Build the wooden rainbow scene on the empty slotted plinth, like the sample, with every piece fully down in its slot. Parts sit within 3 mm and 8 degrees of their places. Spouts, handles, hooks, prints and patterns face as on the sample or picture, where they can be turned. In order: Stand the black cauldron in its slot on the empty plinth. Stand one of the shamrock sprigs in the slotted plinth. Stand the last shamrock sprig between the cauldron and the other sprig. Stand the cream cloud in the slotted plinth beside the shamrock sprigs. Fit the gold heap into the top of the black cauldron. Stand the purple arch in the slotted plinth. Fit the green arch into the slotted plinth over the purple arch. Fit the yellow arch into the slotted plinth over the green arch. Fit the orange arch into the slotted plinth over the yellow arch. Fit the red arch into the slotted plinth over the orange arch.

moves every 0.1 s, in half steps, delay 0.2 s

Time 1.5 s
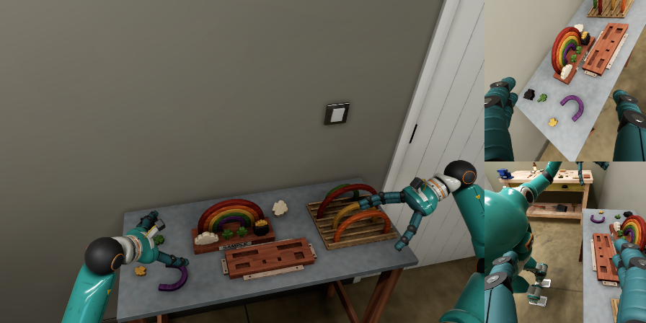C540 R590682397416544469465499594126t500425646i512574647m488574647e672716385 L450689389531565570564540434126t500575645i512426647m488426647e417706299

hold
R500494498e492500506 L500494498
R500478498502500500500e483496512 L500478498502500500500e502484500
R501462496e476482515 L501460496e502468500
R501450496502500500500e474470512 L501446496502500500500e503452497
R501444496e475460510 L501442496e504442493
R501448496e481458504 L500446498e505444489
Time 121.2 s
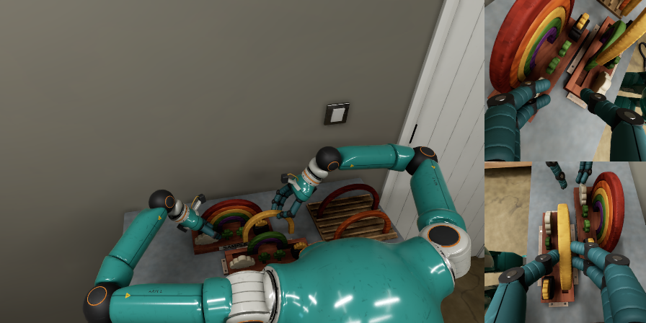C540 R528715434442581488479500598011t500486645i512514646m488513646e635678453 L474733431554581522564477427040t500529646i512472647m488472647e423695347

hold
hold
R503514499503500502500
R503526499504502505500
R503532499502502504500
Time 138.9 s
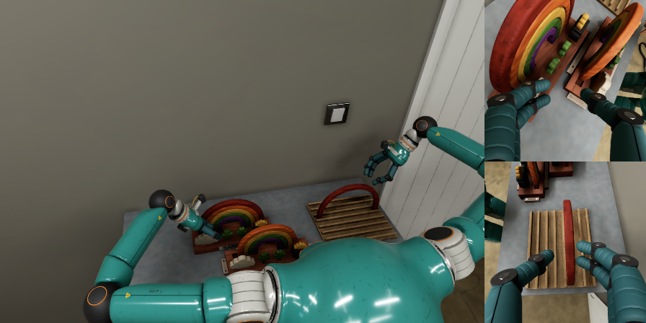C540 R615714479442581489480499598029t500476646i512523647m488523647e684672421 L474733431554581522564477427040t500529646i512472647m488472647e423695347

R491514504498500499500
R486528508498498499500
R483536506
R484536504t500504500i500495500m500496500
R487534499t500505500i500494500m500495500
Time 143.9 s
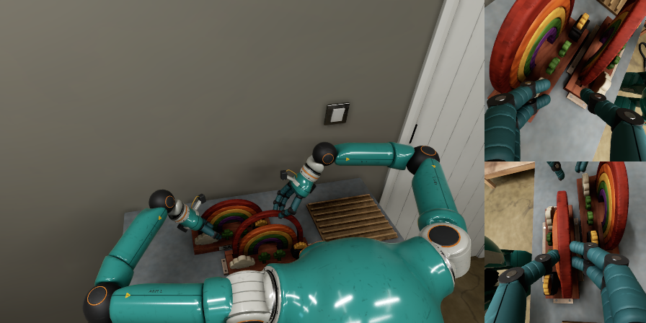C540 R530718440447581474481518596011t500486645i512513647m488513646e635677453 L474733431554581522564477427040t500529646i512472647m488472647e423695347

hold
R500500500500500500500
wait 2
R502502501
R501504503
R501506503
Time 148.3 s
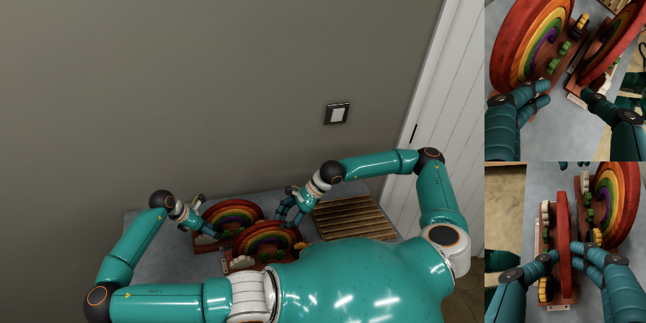C540 R531724434441580489481499598011t500485645i512514647m488514646e639677452 L474733431554581522564477427040t500529646i512472647m488472647e423695347

Rt500497500i500503500m500503500
Rt500497500i500504500m500503500
Rt500491500i500509500m500509500
Rt500493500
hold
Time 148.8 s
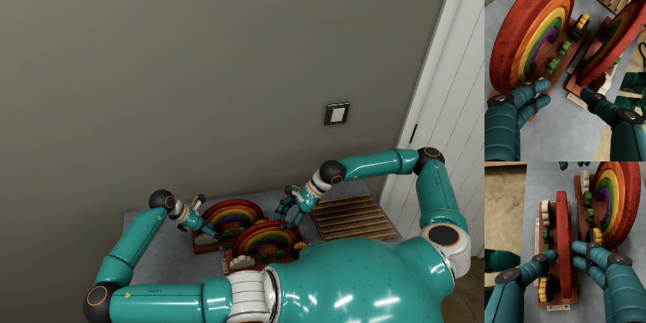C540 R531724434441580489481499598023t500479645i512519647m488519647e639677452 L474733431554581522564477427040t500529646i512472647m488472647e423695347

hold
hold
hold
hold
hold
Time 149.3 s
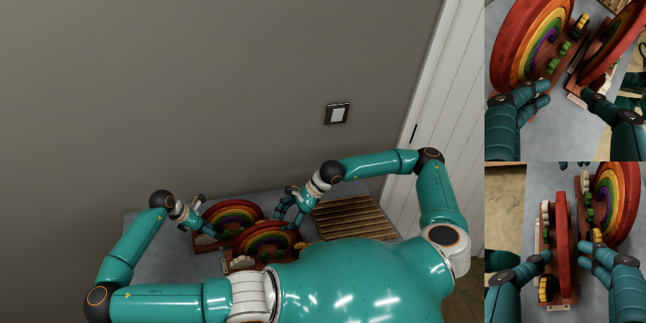C540 R531724434441580489481499598033t500475645i512525647m488525647e639677452 L474733431554581522564477427040t500529646i512472647m488472647e423695347

R500498500
R506484501
R514466503t500496500i500503499m500503500
R533450507t500488500i500511499m500512500
R554444510t500487501i500513500m500513500
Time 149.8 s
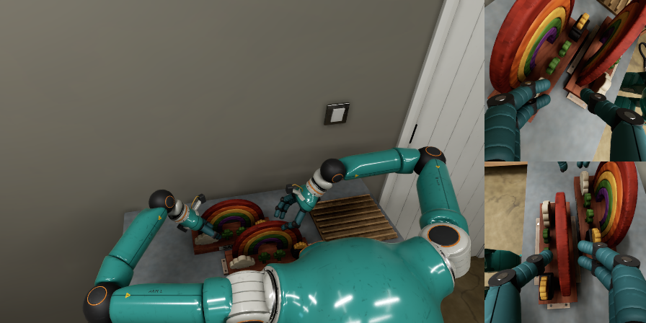C540 R533720435441580489481499598034t500474645i512525647m488525647e641675451 L474733431554581522564477427040t500529646i512472647m488472647e423695347

R572442515t500490500i500510500
R578444517
R566458514
R544472511
R522486506
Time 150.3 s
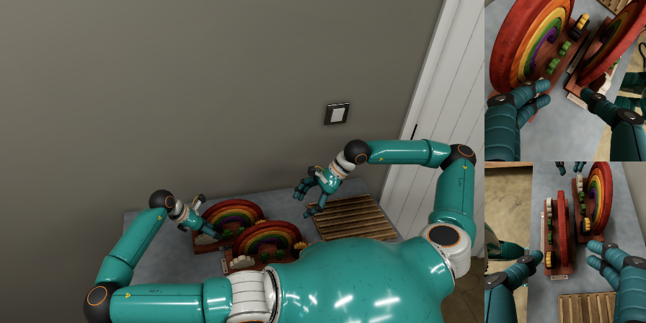C540 R549706438441580490481498598060t500461645i512538647m488538647e655669445 L474733431554581522564477427040t500529646i512472647m488472647e423695347

hold
hold
hold
hold
hold
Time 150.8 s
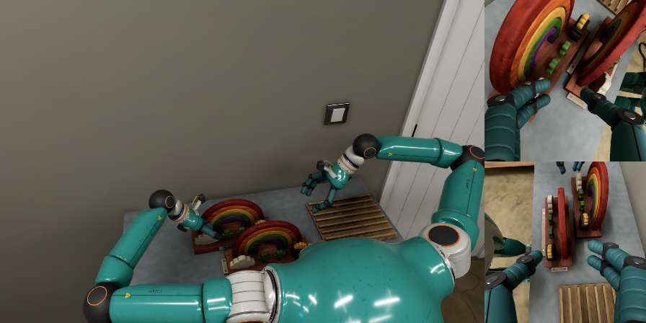C540 R553704439441580490481499598060t500460645i512538647m488538647e661667442 L474733431554581522564477427040t500529646i512472647m488472647e423695347

hold
hold
hold
hold
hold
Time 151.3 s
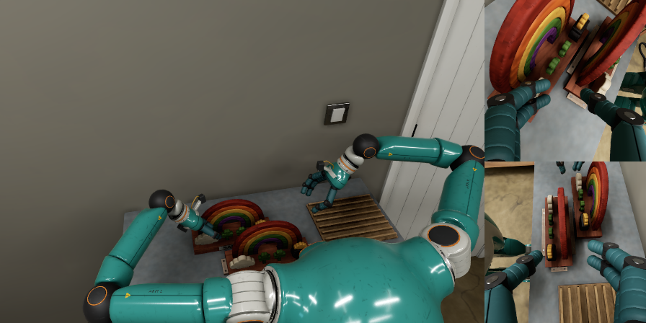C540 R553704439441580490481499598060t500460645i512538647m488538647e661667442 L474733431554581522564477427040t500529646i512472647m488472647e423695347

done
